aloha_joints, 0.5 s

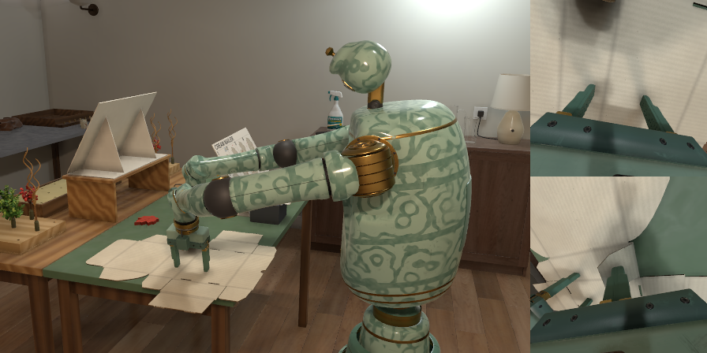R joints 81 12 -76 45 111 -89 56, 638 -91 46, 0 29 -96, -2 -96 -29, 0. L joints 87 13 -99 64 112 -76 -20, 575 43 16, 0 -20 -98, -100 2 0, 80. Torso joints 267. Base. Camera 2 1325 646, 26 -93 -25, -96 -27 2
[1.511, 0.228, -1.724, 1.108, 1.951, -1.331, -0.343, 0.73, 1.417, 0.206, -1.330, 0.780, 1.932, -1.553, 0.982, 0.00, 0.267, 0.000, 0.000, 0.000]

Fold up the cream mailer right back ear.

[1.500, 0.225, -1.726, 1.103, 1.931, -1.310, -0.346, 0.73, 1.382, 0.130, -1.318, 0.653, 1.899, -1.494, 0.895, 0.00, 0.267, 0.000, 0.000, 0.000]
